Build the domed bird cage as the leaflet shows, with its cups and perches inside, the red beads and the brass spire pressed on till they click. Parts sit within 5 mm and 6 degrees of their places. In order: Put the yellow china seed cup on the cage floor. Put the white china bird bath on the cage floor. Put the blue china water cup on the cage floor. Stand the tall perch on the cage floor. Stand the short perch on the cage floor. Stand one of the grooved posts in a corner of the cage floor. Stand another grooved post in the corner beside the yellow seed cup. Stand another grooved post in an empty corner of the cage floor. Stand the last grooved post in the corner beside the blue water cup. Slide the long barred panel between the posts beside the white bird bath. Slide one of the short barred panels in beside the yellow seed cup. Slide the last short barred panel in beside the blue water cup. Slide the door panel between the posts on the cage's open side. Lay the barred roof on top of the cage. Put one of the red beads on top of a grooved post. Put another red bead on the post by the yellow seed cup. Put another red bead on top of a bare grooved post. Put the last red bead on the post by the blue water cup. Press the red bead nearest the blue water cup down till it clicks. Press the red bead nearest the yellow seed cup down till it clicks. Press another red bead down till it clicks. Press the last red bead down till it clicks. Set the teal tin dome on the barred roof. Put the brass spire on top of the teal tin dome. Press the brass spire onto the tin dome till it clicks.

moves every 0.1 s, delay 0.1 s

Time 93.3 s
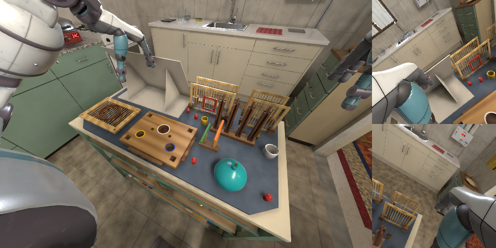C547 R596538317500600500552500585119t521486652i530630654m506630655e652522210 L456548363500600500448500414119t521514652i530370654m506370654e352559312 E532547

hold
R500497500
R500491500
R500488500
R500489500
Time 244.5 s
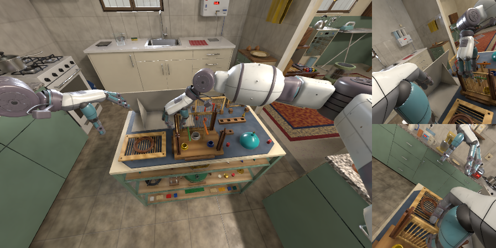C546 R488610357497600503401497490027t521534653i530581655m505581654e622553326 L425587345526595514455525415119t521514652i530370654m506370654e335540221 E486546

R505471505500501500500e504485499
R512470510500503500500
R522473520500508500500
R532481528499512500500
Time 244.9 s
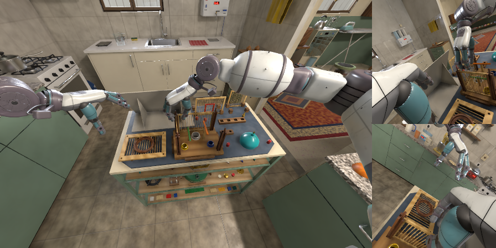C546 R492597360497600503400497493030t521533653i530583655m505583654e625548325 L425587345526595514455525415119t521514652i530370654m506370654e335540221 E486546

R537487533499514500500e522492484
R538492534500514500500e521492484
R538495535500515500500e518494485
R538496534499516500500e517496485
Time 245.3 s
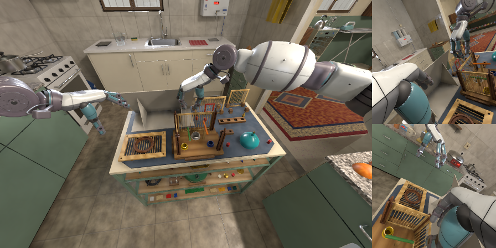C546 R508592374497600503401496514030t521533653i530583655m505583654e633544319 L425586345526595514455525415119t521514652i530370654m506370654e334539221 E486546

R539496534500517499500e515496486
R540498534500517499500e514496487
R539497534500517500500e514496487
R539497534500517500500e511497489
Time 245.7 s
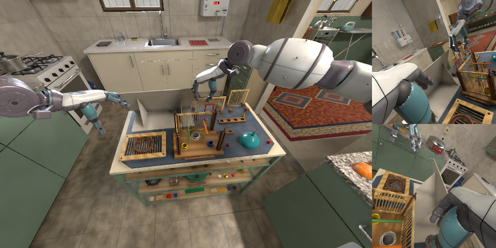C546 R525591389498600502408497539030t521533653i530583655m505583654e640543313 L425587345526595514455525415119t521514652i530370654m506370654e335539221 E486546

R539497532500517499500e509497491
R539497532500518499500e508495492
R539499532500518499500
R538496533501517499500
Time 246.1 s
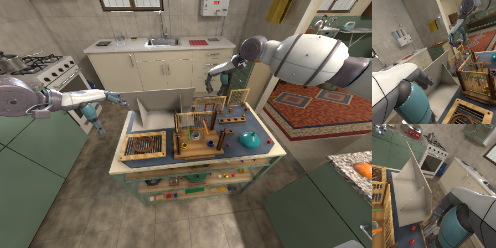C546 R542589403498600501421498561030t521533653i530583655m505583654e644541308 L425586344526595514455525415119t521514652i530370654m506370654e335539220 E486546

R539500532500517499500
R539501532500518500500
R539502533500518500500e500497500
R539502533500517499500e498496502
